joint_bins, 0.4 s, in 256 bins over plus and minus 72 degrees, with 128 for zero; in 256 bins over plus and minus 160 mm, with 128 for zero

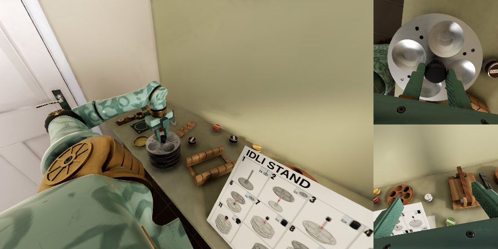R joints 30 110 19 135 -105 64 29, 438 -298 453, 85 19 -50, 22 -98 0, 110. L joints -60 65 78 124 -137 124 71, 271 517 164, 1 1 -100, 97 25 2, 33. Torso joints 284. Base. Head 59 34. Camera 132 73 538, 43 71 -56, 85 -52 0

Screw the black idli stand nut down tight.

128 128 128 128 128 128 128 255 126 128 129 128 129 127 120 0 128 128 128 128 128 128
